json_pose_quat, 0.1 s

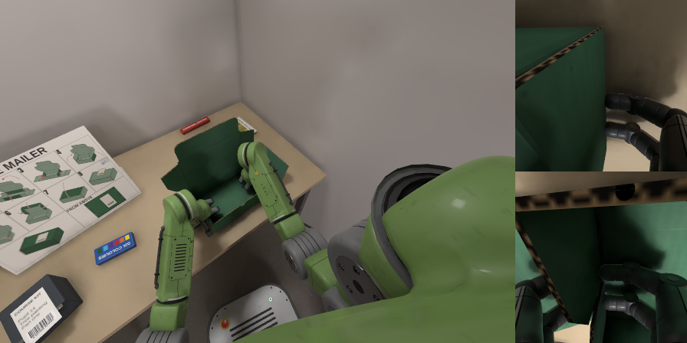R 531 -209 5, 24 -11 -96, -20 97 -16, 0, tips 18 -9 127, 18 6 125, -18 8 126, -18 -8 125. L 465 24 4, 30 -12 -94, -20 96 -19, 6, tips 18 10 126, 18 -12 124, -18 -11 126, -18 12 129. Base. Camera 99 -31 714, 54 -24 -81, -41 -91 0
{"right": {"position": [0.531, -0.209, 0.005], "rotation": [0.116, -0.109, 0.985, -0.070], "gripper": 0.000, "thumb": [0.018, -0.009, 0.127], "index": [0.018, 0.006, 0.125], "middle": [-0.018, 0.008, 0.126], "ring": [-0.018, -0.008, 0.125]}, "left": {"position": [0.465, 0.024, 0.004], "rotation": [0.146, -0.111, 0.980, -0.079], "gripper": 0.006, "thumb": [0.018, 0.010, 0.126], "index": [0.018, -0.012, 0.124], "middle": [-0.018, -0.011, 0.126], "ring": [-0.018, 0.012, 0.129]}, "base": [0.000, 0.000, 0.000]}

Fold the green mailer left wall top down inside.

{"right": {"position": [0.532, -0.209, 0.001], "rotation": [0.114, -0.109, 0.985, -0.072], "thumb": [0.018, -0.001, 0.122], "index": [0.018, -0.006, 0.118], "middle": [-0.018, -0.004, 0.121], "ring": [-0.018, 0.008, 0.112]}, "left": {"position": [0.463, 0.025, 0.008], "rotation": [0.222, -0.105, 0.968, -0.058], "gripper": 0.000, "thumb": [0.018, 0.007, 0.126], "index": [0.018, -0.003, 0.120], "middle": [-0.018, -0.001, 0.117], "ring": [-0.018, -0.002, 0.120]}}
